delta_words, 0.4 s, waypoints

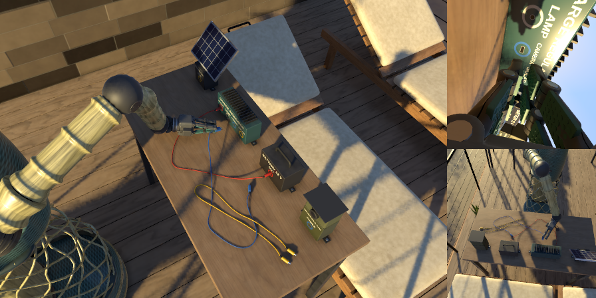R -39 1214 1003, 98 17 8, 16 -98 7, 9. Base. Camera 1277, 1 81 59, 100 -1 0

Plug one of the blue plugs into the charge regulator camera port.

R right 34 down 17 away 18 tipaway 2 ccw 4 tipright 5 close 9 B500500500
